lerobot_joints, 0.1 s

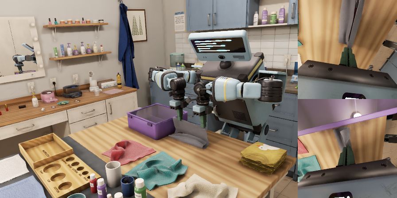R joints 132 27 -96 106 -77 87 -13, 459 -81 122, -4 0 -100, -100 -1 4, 2. L joints 131 28 -95 107 101 -88 -11, 456 86 122, -2 0 -100, -100 0 2, 2. Torso joints 368. Base. Camera 1397 818 619, -60 -75 -27, -77 64 -7
{"right_j1.pos": 132.3, "right_j2.pos": 26.8, "right_j3.pos": -96.0, "right_j4.pos": 105.6, "right_j5.pos": -77.2, "right_j6.pos": 87.3, "right_j7.pos": -12.5, "right_grip.pos": 2, "left_j1.pos": 131.4, "left_j2.pos": 27.8, "left_j3.pos": -94.7, "left_j4.pos": 107.5, "left_j5.pos": 101.1, "left_j6.pos": -88.1, "left_j7.pos": -11.2, "left_grip.pos": 2, "t1.pos": 367.8, "forward.pos": 0.0, "left.pos": 0.0, "turn_left.pos": 0.0}

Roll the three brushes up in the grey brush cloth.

{"right_j1.pos": 131.2, "right_j2.pos": 25.8, "right_j3.pos": -95.9, "right_j4.pos": 101.6, "right_j5.pos": -75.6, "right_j6.pos": 88.3, "right_j7.pos": -15.5, "right_grip.pos": 1, "left_j1.pos": 130.3, "left_j2.pos": 26.7, "left_j3.pos": -94.7, "left_j4.pos": 103.3, "left_j5.pos": 102.6, "left_j6.pos": -89.1, "left_j7.pos": -13.8, "left_grip.pos": 0, "t1.pos": 367.8, "forward.pos": 0.0, "left.pos": -0.2, "turn_left.pos": 0.0}
